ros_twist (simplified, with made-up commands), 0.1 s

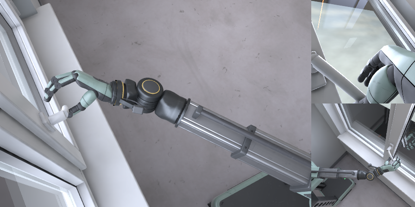R 688 -611 1351, 99 9 -7, 11 -79 60, 37, tips 13 12 125, 21 64 125, 4 64 125, -12 65 122. Camera 602 -257 2090, -16 -31 -94, -89 46 0

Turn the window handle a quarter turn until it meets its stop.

twist: {linear: {x: 0.006, y: -0.033, z: 0.067}, angular: {x: -0.72, y: 0.01, z: 0.01}}
gripper: {position: 0.000}
thumb: {thumb_x: 0.000, thumb_y: 0.000, thumb_z: 0.000}
index: {index_x: 0.000, index_y: 0.000, index_z: 0.000}
middle: {middle_x: 0.000, middle_y: 0.000, middle_z: 0.000}
ring: {ring_x: 0.000, ring_y: 0.000, ring_z: 0.000}
